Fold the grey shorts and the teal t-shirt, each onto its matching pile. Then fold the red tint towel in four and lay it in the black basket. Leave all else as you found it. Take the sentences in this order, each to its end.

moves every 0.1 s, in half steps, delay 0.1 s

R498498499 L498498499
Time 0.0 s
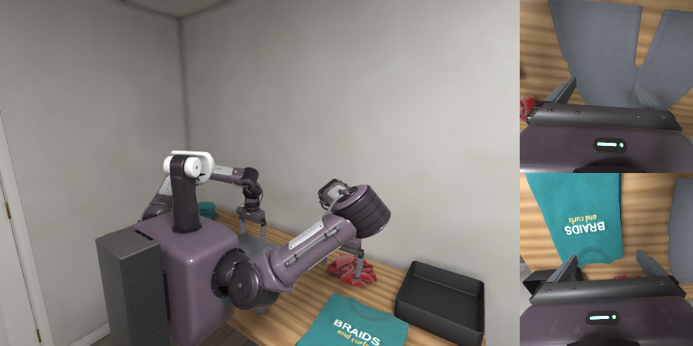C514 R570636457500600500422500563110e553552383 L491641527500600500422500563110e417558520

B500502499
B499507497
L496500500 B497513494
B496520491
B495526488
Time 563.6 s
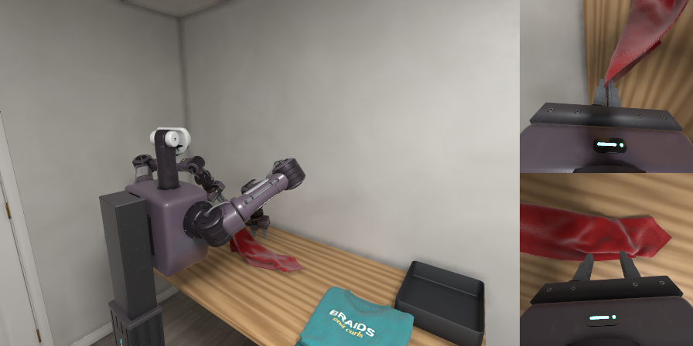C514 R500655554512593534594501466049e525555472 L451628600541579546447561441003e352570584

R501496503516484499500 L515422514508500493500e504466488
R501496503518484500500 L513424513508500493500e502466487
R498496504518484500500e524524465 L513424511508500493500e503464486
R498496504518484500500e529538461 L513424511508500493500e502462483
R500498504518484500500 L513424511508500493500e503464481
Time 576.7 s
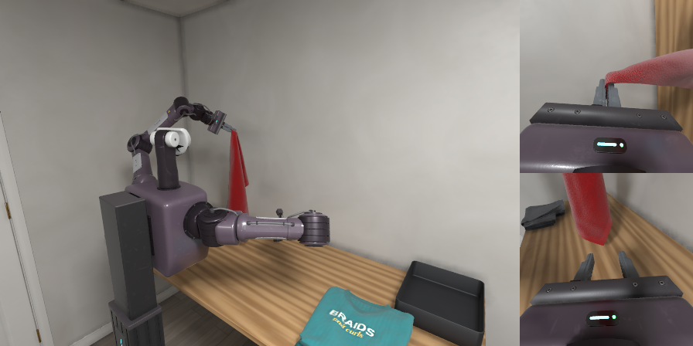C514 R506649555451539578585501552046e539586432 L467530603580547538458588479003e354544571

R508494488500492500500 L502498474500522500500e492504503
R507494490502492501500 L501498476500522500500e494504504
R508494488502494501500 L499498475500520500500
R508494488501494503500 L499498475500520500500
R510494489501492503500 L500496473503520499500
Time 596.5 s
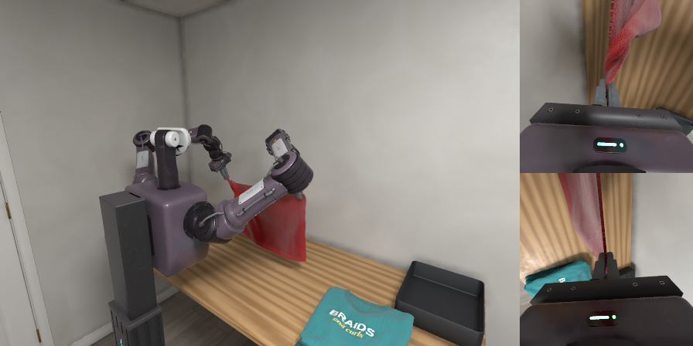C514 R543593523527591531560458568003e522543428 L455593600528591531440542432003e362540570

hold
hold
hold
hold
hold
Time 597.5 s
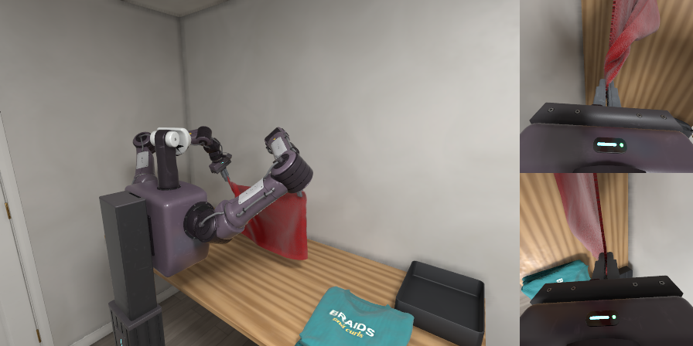C514 R544590525529589534559455567003e521542429 L456596600532591528443542429003e361542571

R496450531510500489500 L516546495482492478500
R496450530512500490500 L518546496482492478500
R499448529512500490500 L518546496482492478500
R499448529512500490500e484478519 L519546494484492479500
R496450530512500490500e482478518 L521544495483492480500
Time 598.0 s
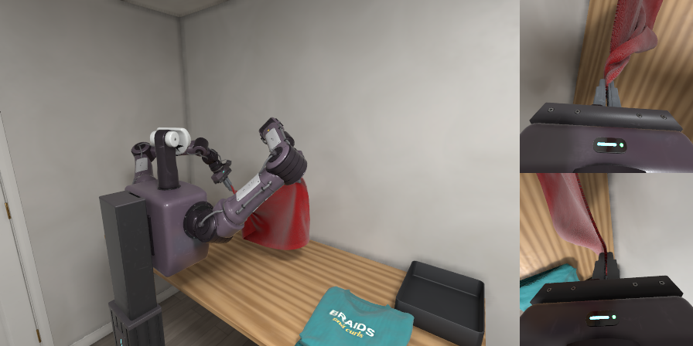C514 R543576534537583542555444563003e518538432 L462610599548586517457540419003e354554578

R496450530512500490500 L521540495481492479500
R496450530512500490500 L521536495482492478500
R496450531511500492500 L522534491482492478500
R496448531511500492500 L524530487484492479500
R496450530512500490500 L527524487484492479500e493526505
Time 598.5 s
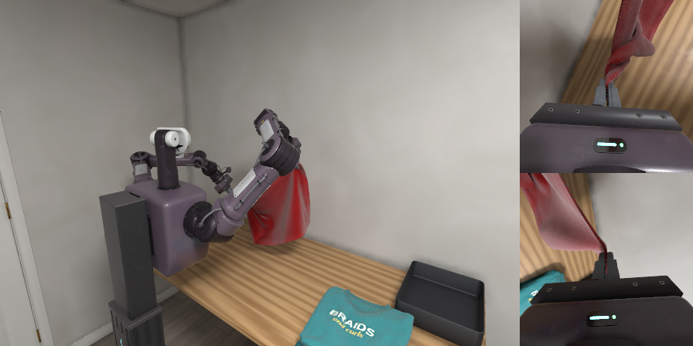C514 R542563543543575550550434557003e514533437 L468621598564577507471533410003e349566581

R494450530510500489500 L531520482482494478500e502520505
R493450532509500491500 L537518476482494478500
R493450532511500492500 L543518472484492479500
R493452532511500492500 L547516470484492479500
R493452532511500492500 L550514467484492479500
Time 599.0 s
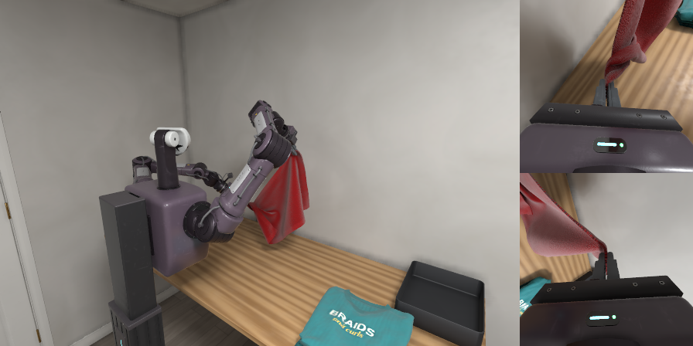C514 R540549553549567556544426550003e509529443 L479627593578563501483522404003e349572583

R492450534509500491500 L552512463483492480500
R492450534509500491500 L555512462481492479500
R492450534511500492500 L555512462482492478500
R493450532512500490500 L552512463484492479500e546518516
R492452530510500489500 L551510465484494479500e548518515
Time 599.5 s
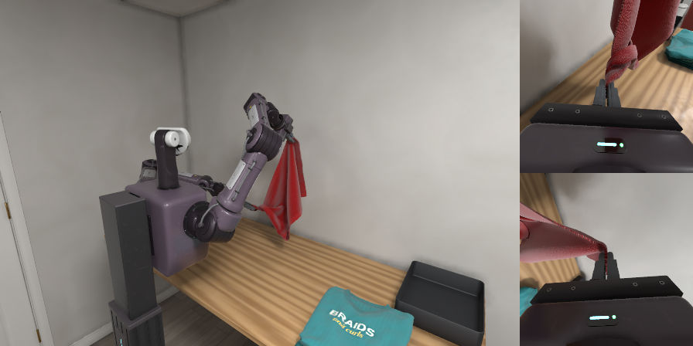C514 R538536563553558561539419544003e503525451 L494631584589545498494508401003e358577588

R493460523508500493500 L539510470487494482500
R496470518506500496500 L526508479490496488500
R496484507 L512504490
L503500495
R501496494503500499500 L500500496500500500500
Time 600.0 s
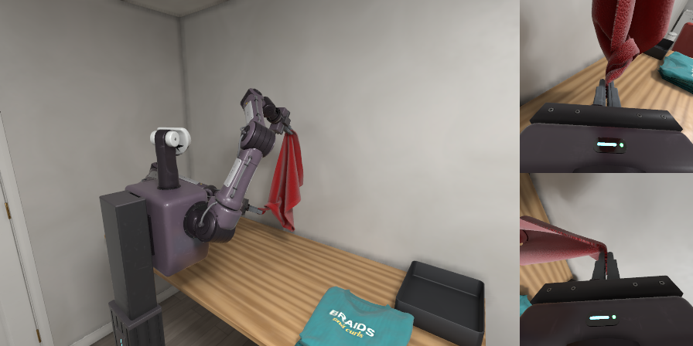C514 R537528569556553564535415540003e498524457 L502633579594535498498500400003e366581590

R501496494
L499500497
hold
hold
hold
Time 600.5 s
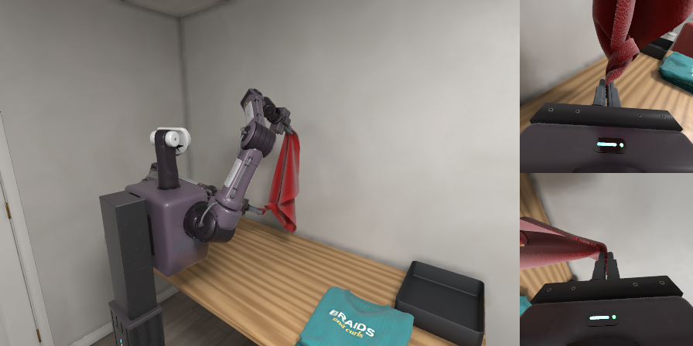C514 R537528569556553564535415539003e498524457 L502633579594534498498500400003e367582590

hold
hold
hold
hold
L499500497500500500510
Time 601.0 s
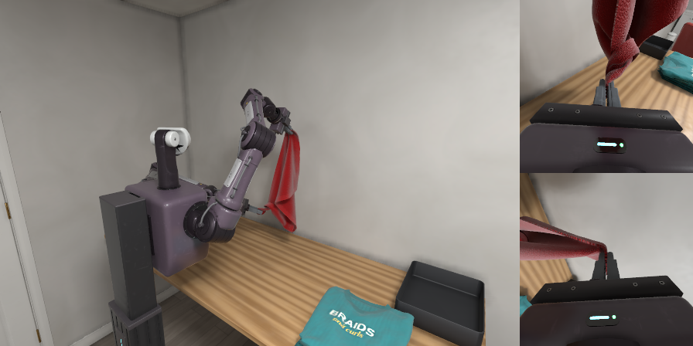C514 R537528569556553564535415539003e498524457 L502633579594534498498500400003e367582590

hold
hold
hold
L501496498500498500526
hold
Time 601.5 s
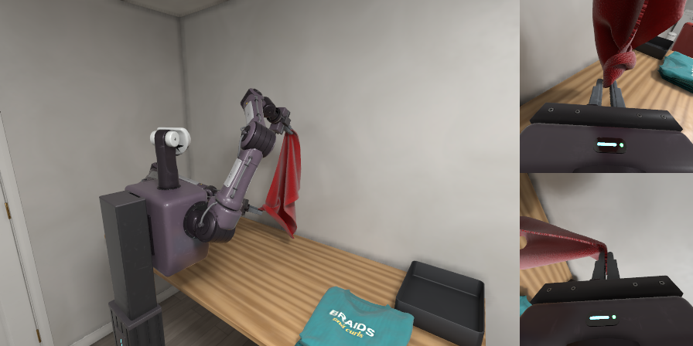C514 R537528569556552564535415539003e498524457 L502634579594534498498500400020e367582590

L495496497500500500514
L477498497
L458498499500500500503
L440498499
L431498499
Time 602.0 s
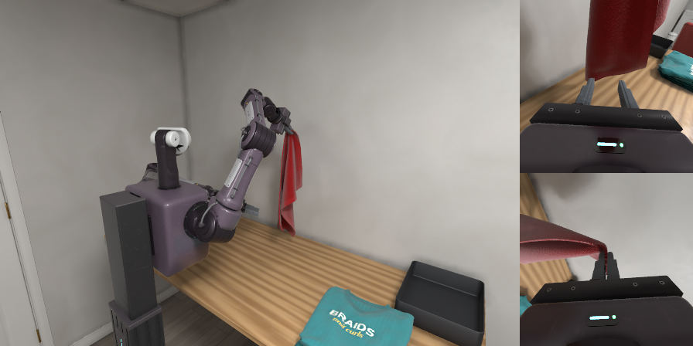C514 R537528569556553564535415539003e498524457 L496633579594535498498500400044e361582589

L433500500
L440504499
L445512499
L446516500
L446520500
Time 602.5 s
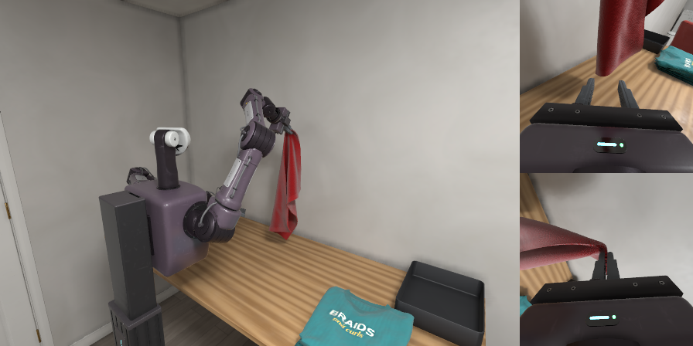C514 R537528569556553564535415539003e498524457 L478635579594534498498500400044e342586582

L449518499
L459512497
L472508497
L487504498
hold
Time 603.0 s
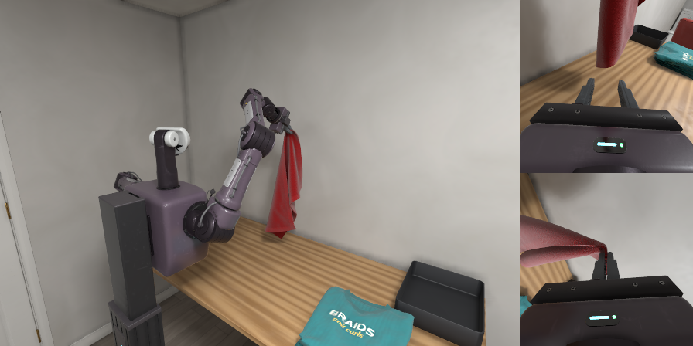C514 R536528569556552564535415539003e498524457 L467639580594534498498500400044e330590573

hold
hold
hold
hold
L500498496
